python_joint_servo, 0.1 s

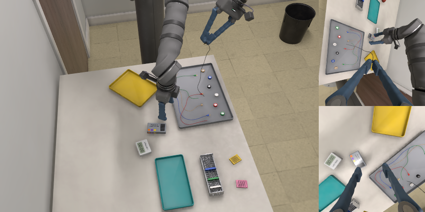R joints 100 -23 121 74 45 87 75, 601 -315 91, -10 4 -99, -57 81 9, 68. L joints 77 16 -58 83 -114 97 14, 556 -99 298, -6 -66 -75, -32 -70 64, 2. Camera 1207 -717 1061, -52 32 -80, 56 83 -3
right.servo_j([1.739, -0.395, 2.103, 1.288, 0.786, 1.516, 1.306])
right.gripper.move(0.068)
left.servo_j([1.338, 0.273, -1.014, 1.455, -1.989, 1.686, 0.246])
left.gripper.move(0.002)

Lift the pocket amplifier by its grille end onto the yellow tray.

right.servo_j([1.677, -0.377, 2.046, 1.136, 0.652, 1.483, 1.250])
left.servo_j([1.327, 0.284, -0.912, 1.496, -2.048, 1.710, 0.595])
left.gripper.move(0.000)
